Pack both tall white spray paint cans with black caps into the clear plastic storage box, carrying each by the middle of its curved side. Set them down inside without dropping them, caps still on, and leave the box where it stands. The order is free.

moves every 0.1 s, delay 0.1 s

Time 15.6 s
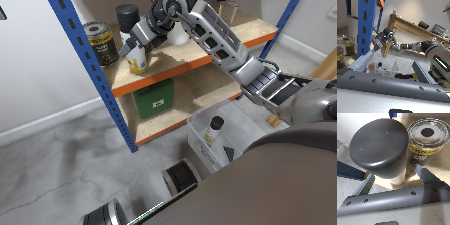C554 R472566366439568540555500583110e561569322 L437523307594515530532486406110e394565239

hold
R500500500
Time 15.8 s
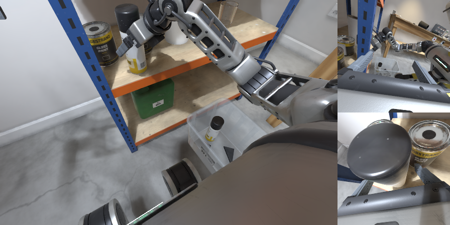C554 R471566367439568541555500583110e560569323 L437523307594515530532486406110e394565239

hold
R500500500500500500460
R500500500500500500460
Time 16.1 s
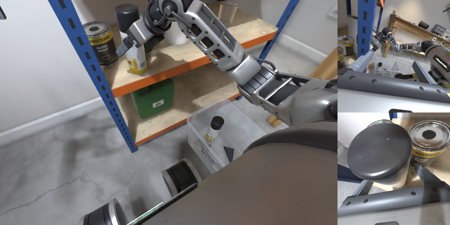C554 R471566367439568541555500583103e560569323 L437523307594515530532486406110e394565239

R500500500500500500460
R500500500500500500460
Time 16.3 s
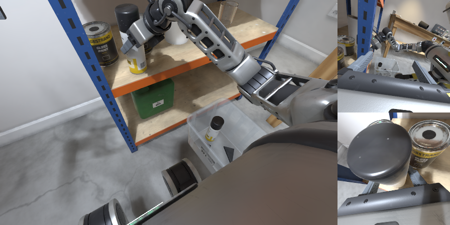C554 R471566367439568541556500583065e560569323 L437523307594515530532486406110e394565239

R500500500500500500490
R500500500500500500490
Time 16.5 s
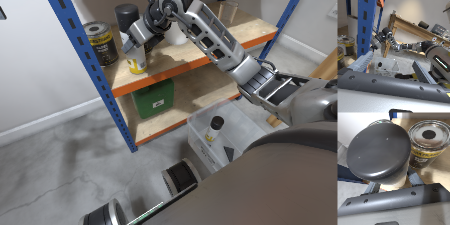C554 R471566367439568541556500583065e560569323 L437523307594515530532486406110e394565239

R500498500500500500490
R501491499
R504483497
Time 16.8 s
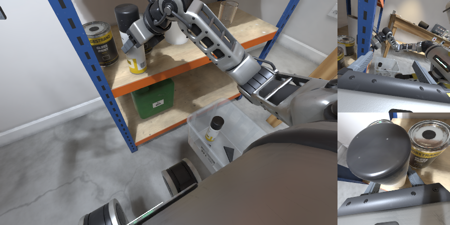C554 R471565367439569540555500583065e560569323 L437524307594515530532486406110e394565239

R514477491
R526476485e516496499
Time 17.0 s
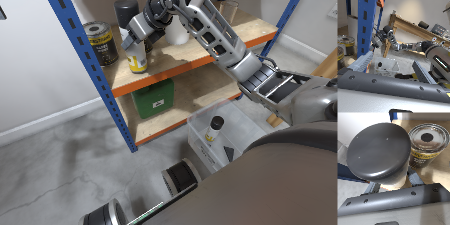C554 R474561365439568540556500583065e561567324 L437523307594515530532486406110e394565239

R536481479500499500500
R543489476499498500500
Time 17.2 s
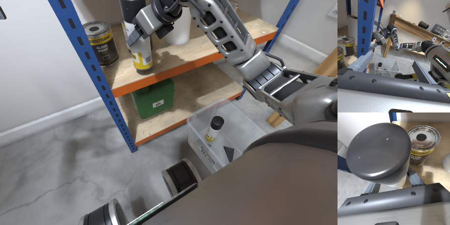C554 R481556361439568540555500583065e567566323 L437523307594515530532486406110e394565239

R547499476
R547508479498500500500
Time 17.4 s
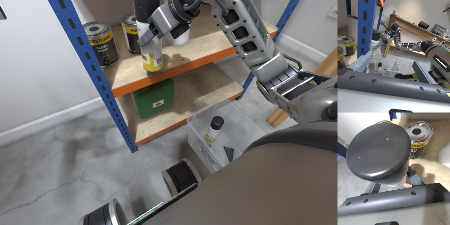C554 R491556355439569539554501584065e577566319 L437523307594515530532486406110e394565239

R545519484497501500500e549504465
R542529489497502500500e544508458
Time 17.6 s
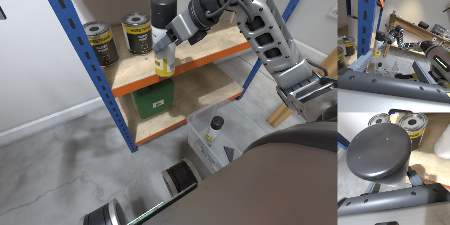C554 R503561351439569538555503583065e587567311 L437523307594515530532486406110e394565239

R538538494498503500500e535512453
R534542497498504499500e525516452
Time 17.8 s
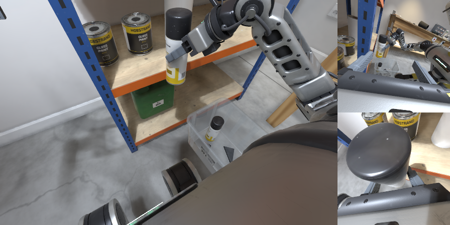C554 R511570350440570538557505582065e595570301 L437523307594515530532486406110e394565239

R532544498498505499500
R530545498498507500500
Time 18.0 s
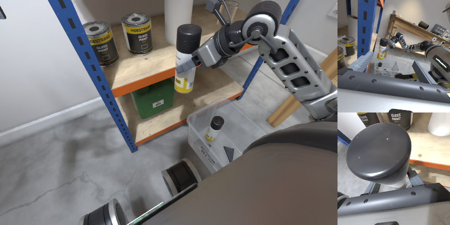C554 R516577350441571539559505580065e599574291 L437523307594515530532486406110e394565239

R529546498499508500500
R528546498499508500500
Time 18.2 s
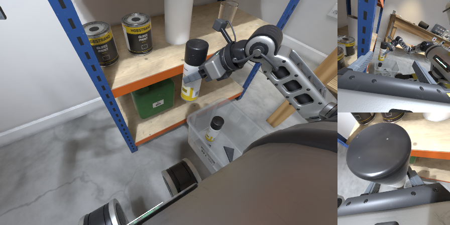C554 R522587349443571542564506577065e600577280 L437523307594515530532486406110e394565239

R528545497499509500500
R528545496500510500500
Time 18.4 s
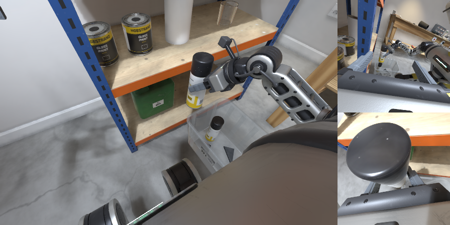C554 R528597349446571545569507572065e600580270 L437523307594515530532486406110e394565239

R528545495501511500500 L500500500
R528544494501511500500
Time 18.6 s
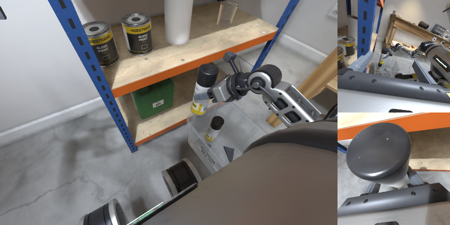C554 R535607348450571550574506567065e599582260 L437523307594515530532486406110e394565239

R526541494501511500500
R523536494502510500500
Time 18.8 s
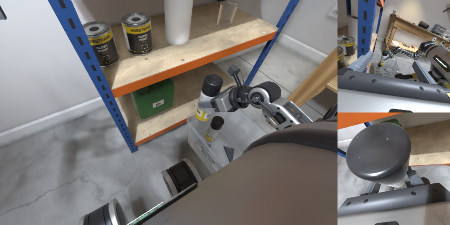C554 R540617347454570554580506560065e597583252 L437523307594515530532486406110e394565239

R517526494501508500500
R511516496501505500500
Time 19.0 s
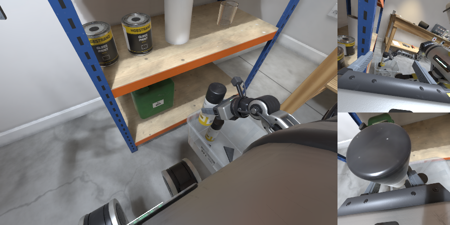C554 R544623345457570558583505555065e595584247 L437523307594515530532486406110e394565239

R506508498501503500500
R502503499
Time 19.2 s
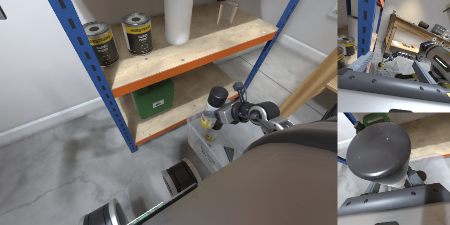C554 R546626345459569559585505553065e594584245 L437523307594515530532486406110e394565239

R500500499
hold
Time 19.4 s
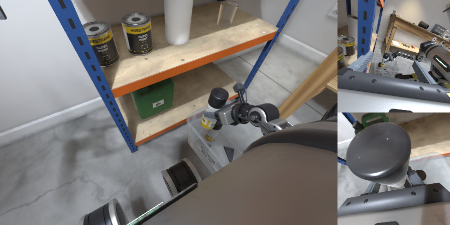C554 R546626345459569559585505553065e593584245 L437523307594515530532486406110e394565239

R500499500
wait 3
R505507498
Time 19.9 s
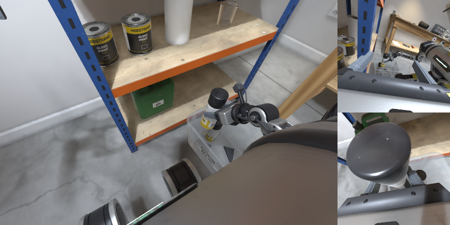C554 R546626345459569559585505553065e593584245 L437523307594515530532486406110e394565239

R511517495
R516529492501500500500
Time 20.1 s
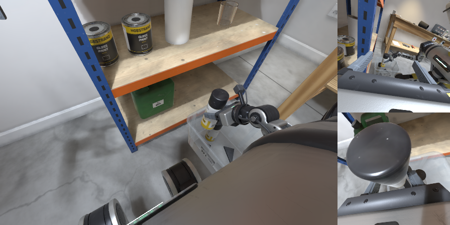C554 R548630344459569559585505553065e594583244 L437523307594515530532486406110e394565239

R520536492501501500500
R524543492501504500500
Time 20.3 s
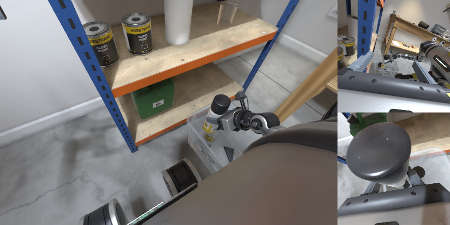C554 R554640342460568561585504552065e595582242 L437523307594515530532486406110e394565239

R525545493501506499500
R524547494501508499500
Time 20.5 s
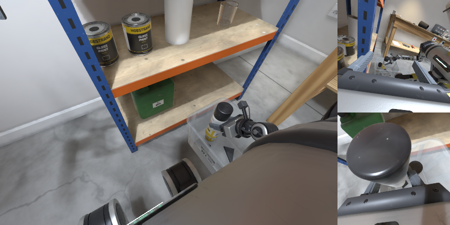C554 R559650340463568563588503547065e595582242 L437523307594515530532486406110e394565239

R523547496501510499500
R523548497501512499500
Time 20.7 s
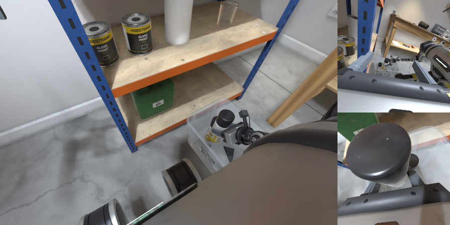C554 R564661340469568567592502540065e594583244 L437523307594515530532486406110e394565239

R522549497500514499500
R520550499500516499500
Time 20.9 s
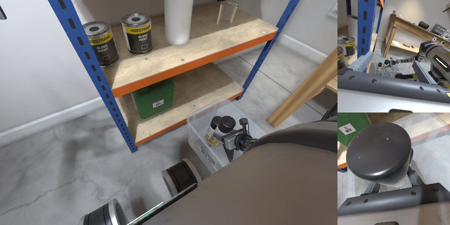C554 R567669340475568569595502533065e592586247 L437523307594515530532486406110e394565239

R517550500500516499500
R515546501500514499500
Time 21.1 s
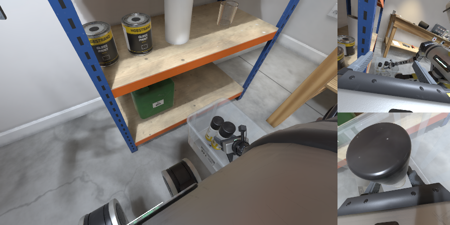C554 R571680339484568572598501521065e590588254 L437523307594515530532486406110e394565239

R513539501500512499500
R508528501500508499500
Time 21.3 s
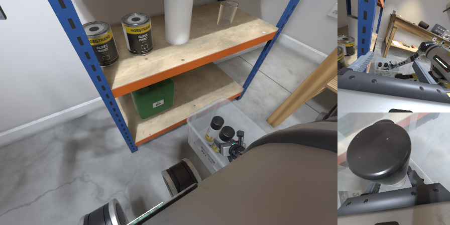C554 R574689340491568573599500512065e587591262 L437523307594515530532486406110e394565239

R503519500499504500500
R501513500499502500500
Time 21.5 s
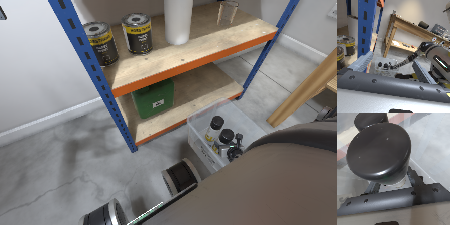C554 R575694340494568573600500508065e584593266 L437523307594515530532486406110e394565239

R501509501
R500505500
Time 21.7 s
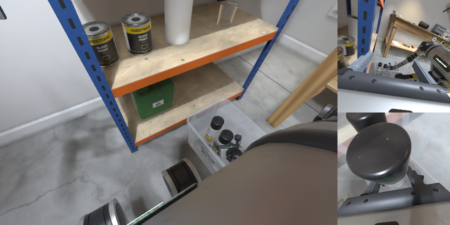C554 R575696340494568573600500508065e582593269 L437523307594515530532486406110e394565239

hold
hold
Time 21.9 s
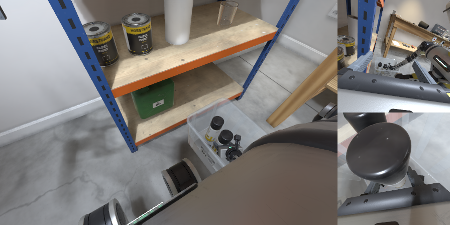C554 R575696340495568573600500508065e582594269 L437524307594515530532486406110e394565239

R500499500500500500500
hold
hold
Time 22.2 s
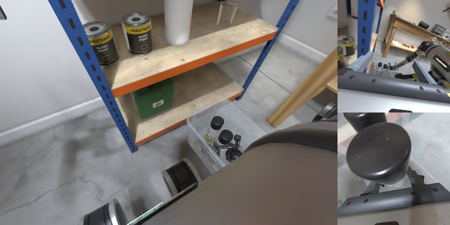C554 R575696340495568573600500508065e582594269 L437524307594515530532486406110e394565239

hold
R500500501500500500527
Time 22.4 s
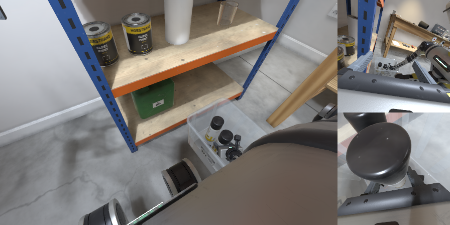C554 R575696340495568573600500508065e582593269 L437524307594515530532486406110e394565239

hold
hold
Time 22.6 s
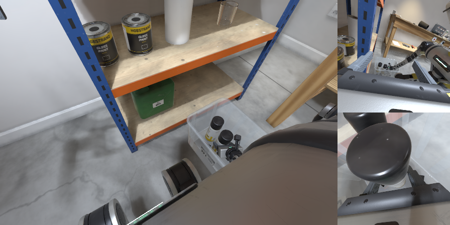C554 R575696341495568573600500507093e582594269 L437523307594515530532486406110e394565239

hold
hold
R500495498500499500500
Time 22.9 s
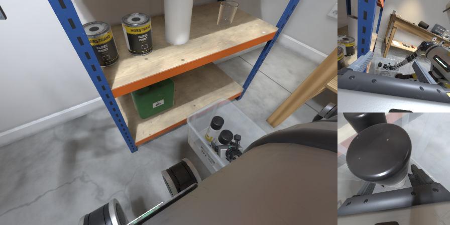C554 R575696341495568573600500508092e582594269 L437523307594515530532486406110e394565239

R500488497500498500500
R500479498500497500500
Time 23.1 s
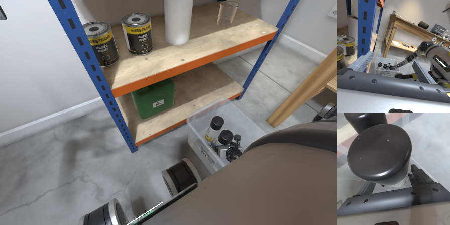C554 R575694340494568573600500509092e584592266 L437523307594515530532486406110e394565239

R499471499500495500500
R499462499500491501500
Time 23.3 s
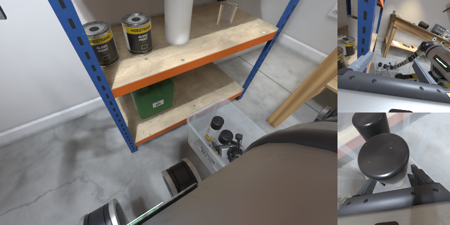C554 R575688340491568572599500512092e588590260 L437523307594515530532486406110e394565239

R497454499500489501500e509489458
R498449500500487500500e501492456
